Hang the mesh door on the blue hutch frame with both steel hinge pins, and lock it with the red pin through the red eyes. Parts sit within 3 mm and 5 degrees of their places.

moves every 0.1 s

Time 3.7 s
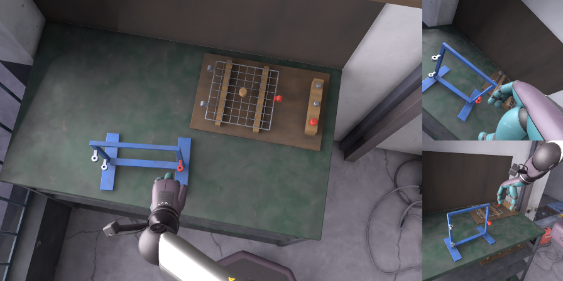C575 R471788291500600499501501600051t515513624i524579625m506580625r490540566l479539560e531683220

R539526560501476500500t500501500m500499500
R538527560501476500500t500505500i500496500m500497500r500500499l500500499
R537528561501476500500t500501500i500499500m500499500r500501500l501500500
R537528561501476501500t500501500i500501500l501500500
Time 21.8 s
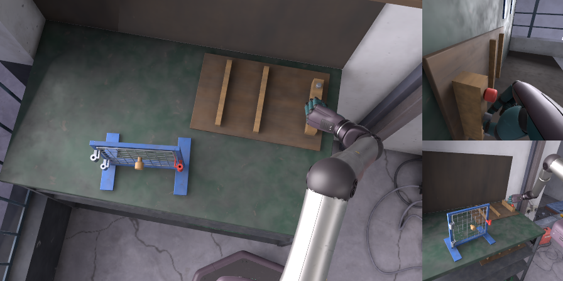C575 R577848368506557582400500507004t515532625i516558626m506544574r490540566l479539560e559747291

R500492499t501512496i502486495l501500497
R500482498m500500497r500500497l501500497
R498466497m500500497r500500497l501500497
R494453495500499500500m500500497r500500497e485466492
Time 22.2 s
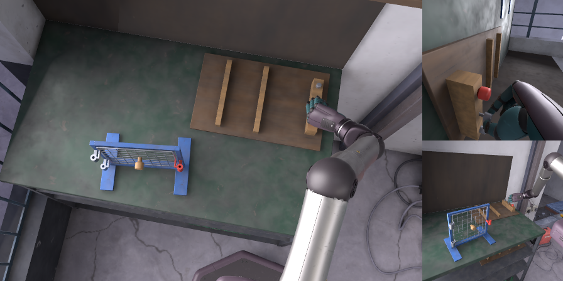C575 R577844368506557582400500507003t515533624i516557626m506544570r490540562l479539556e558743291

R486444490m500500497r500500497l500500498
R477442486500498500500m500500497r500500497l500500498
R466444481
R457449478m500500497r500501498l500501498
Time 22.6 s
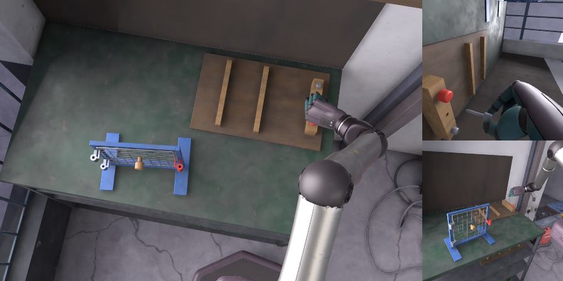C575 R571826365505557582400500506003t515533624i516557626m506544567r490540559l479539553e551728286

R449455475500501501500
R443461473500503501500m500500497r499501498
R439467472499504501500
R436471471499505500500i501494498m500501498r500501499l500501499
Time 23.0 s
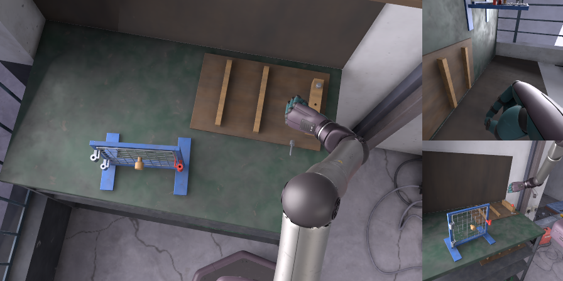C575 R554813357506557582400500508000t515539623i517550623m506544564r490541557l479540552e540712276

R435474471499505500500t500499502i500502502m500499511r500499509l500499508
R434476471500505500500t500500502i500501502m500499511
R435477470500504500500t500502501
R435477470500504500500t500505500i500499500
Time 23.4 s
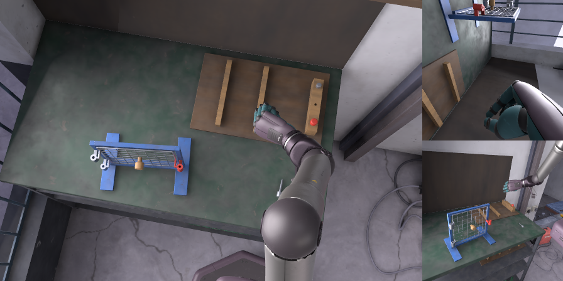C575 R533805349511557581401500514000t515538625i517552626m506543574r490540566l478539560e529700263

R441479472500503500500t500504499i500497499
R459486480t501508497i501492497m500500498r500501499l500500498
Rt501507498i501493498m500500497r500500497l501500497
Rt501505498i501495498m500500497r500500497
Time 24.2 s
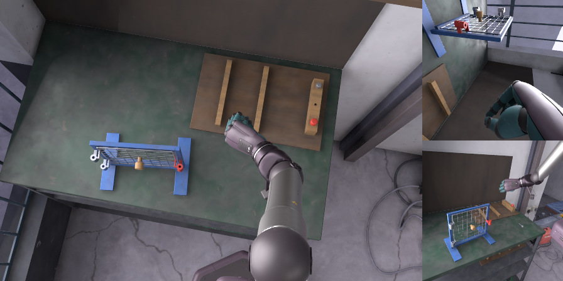C575 R518800342513557581401500516000t515540624i517551625m506544569r490541562l479539556e524694252

R533504480488497502500t500483500i499519501m500500504r500499503l500500503
R547506473482496502500t500481500i499522500m500500505l500500504
R557507468478495503500m500500502r500500502l500500502
R562509464476495502500m500500502r500500502l500500501
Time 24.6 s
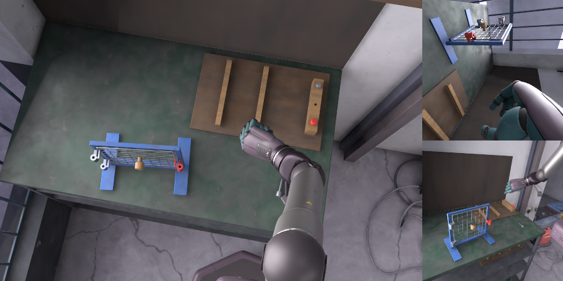C575 R530802334509570571401500513021t515522624i516572625m506543573r490540565l479539559e530692251

R560509465476495502500i499502500
R552508468479496502500i499500500
R539506476484497502500
R523503485490498501500t500501500i500499500
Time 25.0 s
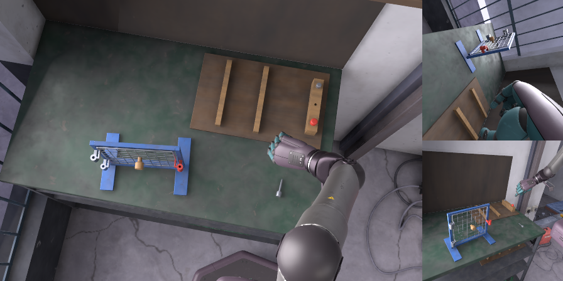C575 R545805325505583555400500508024t515520624i515574625m506543574r490540566l479539559e536694253

hold
hold
R501500498
hold
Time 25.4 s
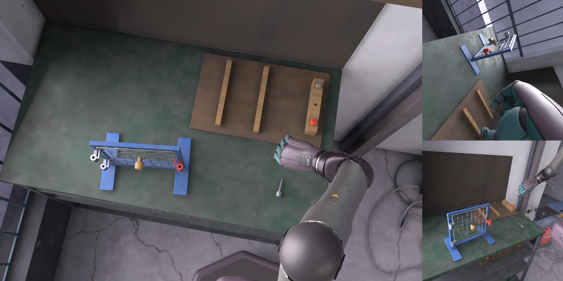C575 R549806322504587550400500507023t515520624i515573625m507543574r490540566l479539559e536694254

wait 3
R500500499
hold
hold
R501502498500496498500e496503505
R501504497499492496500
R501507495499486494500
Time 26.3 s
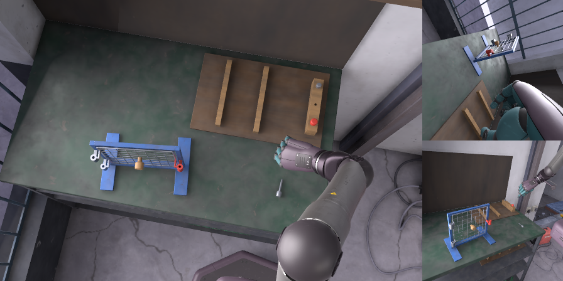C575 R549807322503587550400503502023t515521624i515573625m506543574r490540566l479539559e536695255

R500509494499482492500
R500511493499479490500
R500511493498478489500
R500511493498477489500
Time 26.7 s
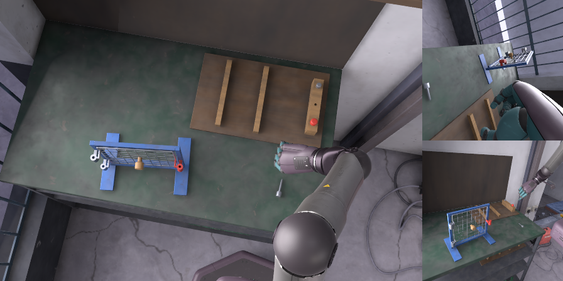C575 R549811320501587549403513480023t515521624i515573625m506543574r490540566l479539559e534697258

R501511493498477489500
R501512493498477489500
R501512493498477489500
R501512493498477489500
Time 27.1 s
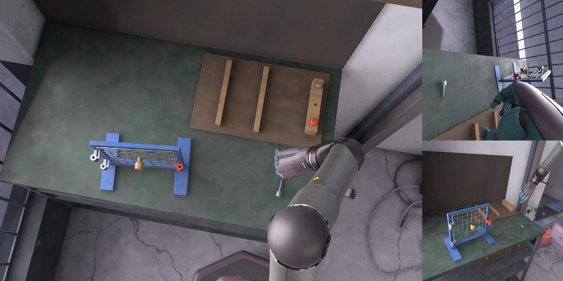C575 R549815318500588547413523456023t515521624i515573625m506543574r490540566l479539559e532699261

R500512492498477489500
R500511493498477489500
R500511493498477489500
R500512493498477489500
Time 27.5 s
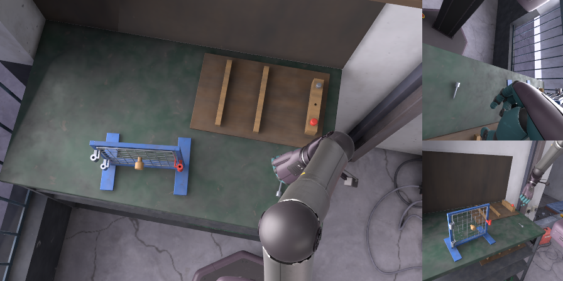C575 R549819316499589545431531435023t515521624i515573625m507543574r490540566l479539559e529700263

R501512492498477489500
R500511493498477489500
R501511493498477489500
R500512493498477489500
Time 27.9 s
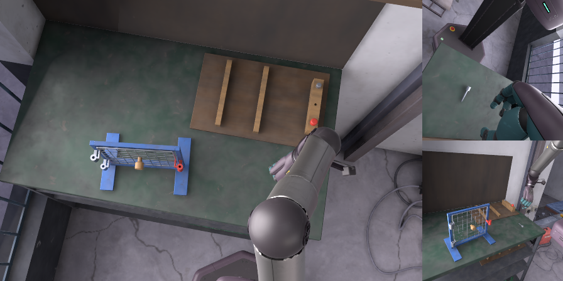C575 R549823314498591542454537419023t515521624i515573625m507543574r490540566l479539559e525702265

R500512493498477489500
R500512493499477489500
R500512492499477489500e472510503
R500512492498477489500e463514504
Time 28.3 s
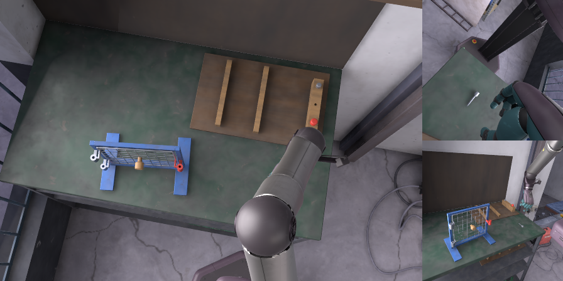C575 R549827312498591541480539410023t515521624i515573625m506543574r490540566l479539559e520704266

R500512492498477489500e455519504
R499511493498477489500e452521502
R500511493498478489500e451523500
R500511493498478489500e451525498
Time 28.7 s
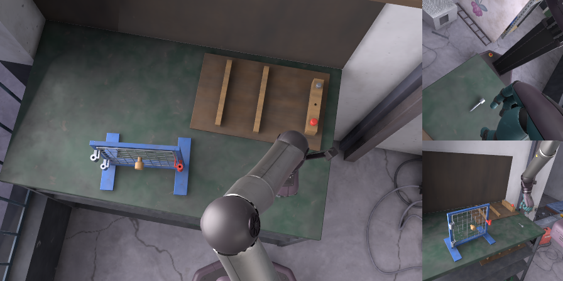C575 R548831310499593538508538408023t515521624i515573625m506543574r490540566l479539559e506710267

R500512493499477489500e451527496
R500512493499477489500e453527493
R500512492499477489500e455527491
R500511493498477489500e459527489
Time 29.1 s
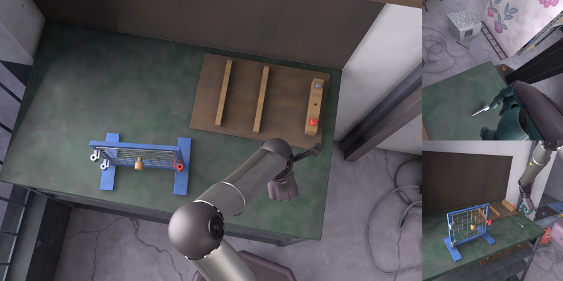C575 R548835308501593537535534413023t515521624i515573625m506543574r490540566l479539559e491718265

R500511492498477489500e464524488
R500512493498477489500e464526487
R500512493499477489500e466525485
R500512492499477489500e466526484
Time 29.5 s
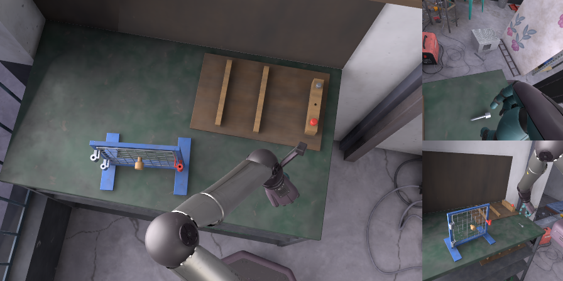C575 R548838306503594535560527424023t515521624i515573625m506543574r490540566l479539559e480726261

R500512492499477489500e467528482
R500511492498477488500e470527482
R500511493498477488500e474524482
R500512493498477489500e476523482
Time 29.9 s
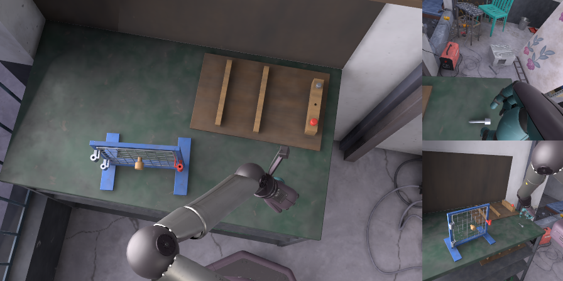C575 R548842305506594534578518439023t515521624i515573625m507543574r490540566l479539559e470734256

R500512492499478489500e475527480
R500513492499478489500e476528480
R500513492499479490500e479526482
R500517494499481491500e485524488
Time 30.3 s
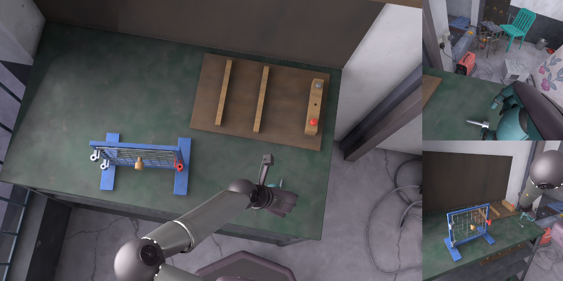C575 R548847302508594534593505463023t515521624i515573625m507543574r490540566l479539559e463742250

R501522495499485493500
R500525497
R500524497499495498500
R500517498500498499500
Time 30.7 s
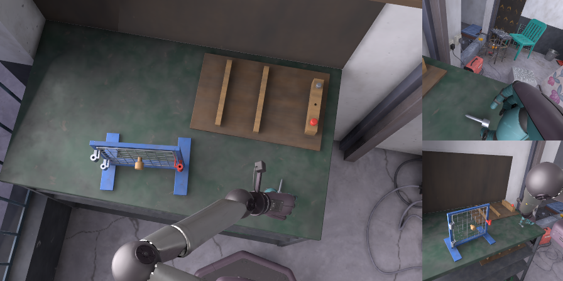C575 R548854301509593534596500473023t515521624i515573625m506543574r490540566l479539559e460749250

hold
R501503499
hold
hold
R501503499t500504500i500495500
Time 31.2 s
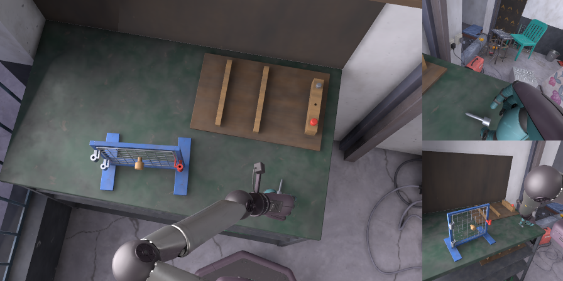C575 R548856301510593535596500473023t515521624i515573625m507543574r490540566l479539559e460751250

R500507499
R500511499i500495500
R500513499t500503501i500495500
R501512499i500495500
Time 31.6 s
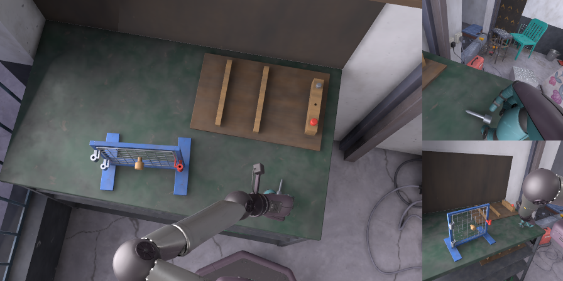C575 R548859301510593535596500473015t515525624i515567626m507543574r490540566l479539559e460754251

R501510499t500504500i500495500
Rt500506500i500494500
R500503499t500506500i501494500
Rt500505500i501494500
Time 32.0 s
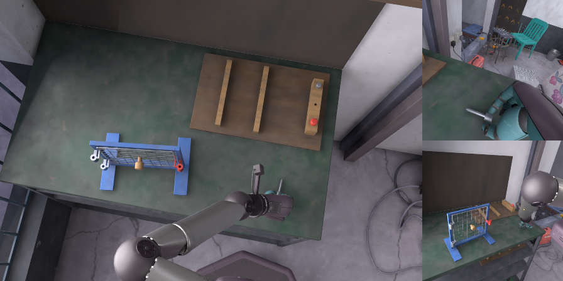C575 R548861301510593535596500473006t516530625i516560626m507543575r490540566l479539559e460756252

Rt500506500i501494500
Rt499506500
Rt500504498i501496498m500500499
Rt500508497i501492497m500500497r500501498l500500499
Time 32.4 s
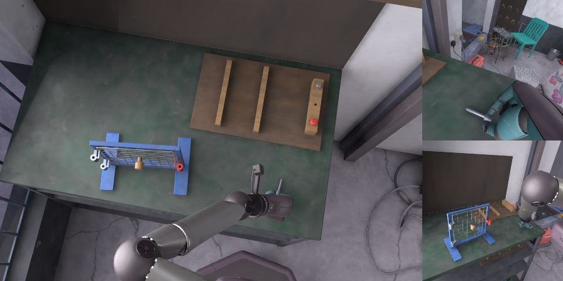C575 R547861301509593535596500473004t516532625i516558626m507543574r490540566l479539559e460755252

Rt501513495i502488495r500500497l501500497
R501498499t500512497i501490497m500500497r500500497
R501494499t500510497i501491497m500500497r500500497
R501487499t500506498i501495498m500500497r500500497l500500498
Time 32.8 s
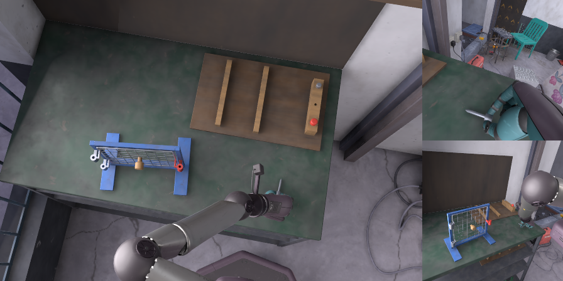C575 R548860301510593535596500473003t515533624i516558626m507544570r490540562l479539556e460755252

R501480499t501505499i501495498m500500497r500500497l500500498
R501471499m500500497r500501498
R501465499t501505499l500501499
R501462499
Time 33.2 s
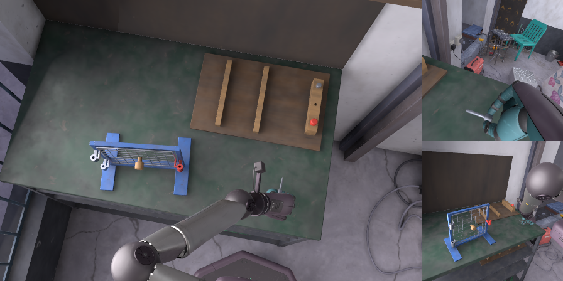C575 R548852301510593535596500473004t515532625i516558625m507544567r490541560l479540554e460749249

R501465499
R501475499
hold
hold
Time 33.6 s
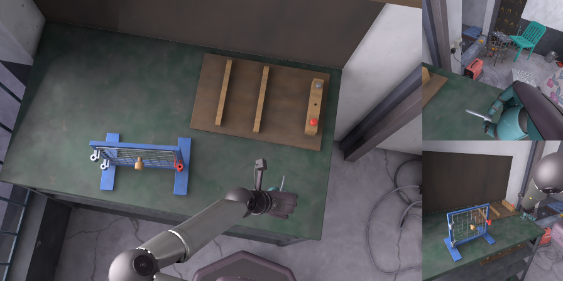C575 R548844301509593534596500473004t515532625i516558625m507544567r490541560l479540554e460743246

hold
hold
R497497499502503504500
R494495500503506508500
R489493501504510513500
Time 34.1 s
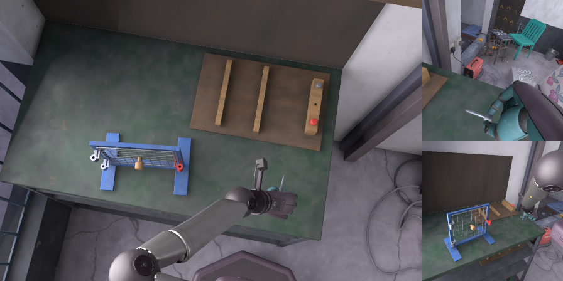C575 R547843301508593536596503471004t515532625i516558625m507544567r490541560l479540554e461741246

R486491502505513516500
R484490502506515519500
R483489502507515520500
R482489501506516520500
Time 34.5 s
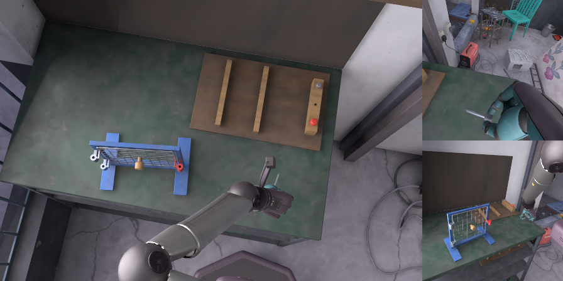C575 R542841302496591541588523458004t515532625i516558625m507544567r490541560l479540554e468729248

R481489502506515520500
R480489501505516520500
R480489501505516521500
R479489501504516521500
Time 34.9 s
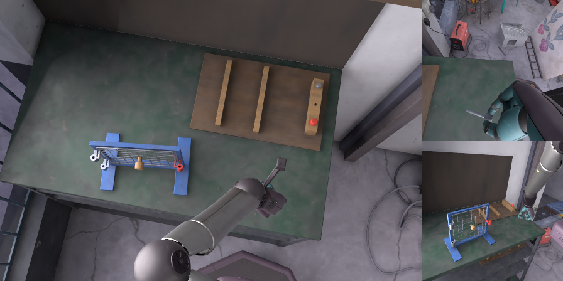C575 R535837303484586548572543446004t515532625i516558625m507544567r490541560l479540554e477717249

R478489501504516521500
R477488500503516521500
R477488500503516521500
R475488499502516521500
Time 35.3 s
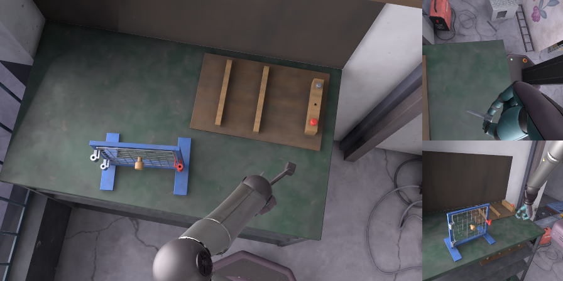C575 R527834304475579555550560437004t515532625i516558625m507544567r490541560l479540554e487709249

R474487499501516521500
R471487499500517520500
R469486498499517520500
R468486498499517520500
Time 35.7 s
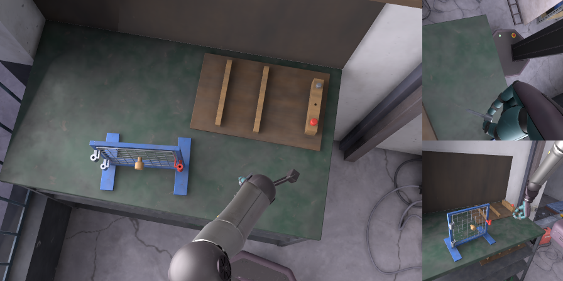C575 R518830304469573561523568431004t515532625i516558625m507544567r490541560l479540554e493703247

R467485498498517520500
R466485498498518520500
R463485498498518519500
R461485497497518519500
